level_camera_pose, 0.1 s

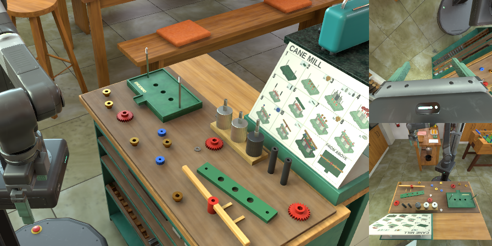R -314 693 604, 0 100 0, -4 0 100, 110. Base. Camera 1019, 0 63 78, 100 -1 0
R421673401500600500496500600110 B500500500

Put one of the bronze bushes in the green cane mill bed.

B520461567
